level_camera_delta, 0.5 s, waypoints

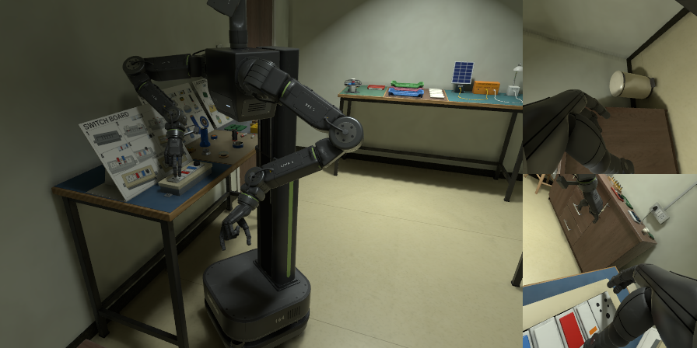R -311 495 1173, -5 100 -5, 12 -4 -99, 73, tips 12 -3 104, 20 82 106, 6 82 106, -9 34 55, -18 34 49. L -78 595 842, 16 86 -48, 95 0 32, 43, tips 12 -1 104, 13 -77 105, 6 -37 62, -8 -34 55, -18 -33 50. Base. Camera 567, 0 40 92, 100 1 0

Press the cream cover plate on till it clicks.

R518499542506455496501t500500500i500500500m500499500r500499501l501500500 L500500501500500500499t500500500i500500500m500500499r500500500l500499499 B501500500
